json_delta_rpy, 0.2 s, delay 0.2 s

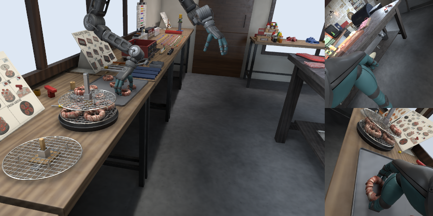R 272 -373 882, 0 1 -100, 0 -100 -1, 65, tips 15 6 124, 24 86 125, 6 85 125, -10 40 66. L 562 45 1103, 0 0 -100, -100 0 0, 96, tips 15 12 123, 21 -106 124, 4 -106 125, -13 -107 122. Base. Camera 1245 -1207 1368, -58 70 -42, 75 66 5

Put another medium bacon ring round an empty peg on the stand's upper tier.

{"right": {"position": {"x": -0.1, "y": 0.1, "z": 7.4}, "grip": 0.48, "thumb": {"thumb_x": -0.6, "thumb_y": 2.3, "thumb_z": -0.4}, "index": {"index_x": 0.3, "index_y": -3.6, "index_z": 0.0}, "middle": {"middle_x": 0.0, "middle_y": -3.6, "middle_z": -0.3}, "ring": {"ring_x": 0.0, "ring_y": 0.1, "ring_z": -2.7}}}
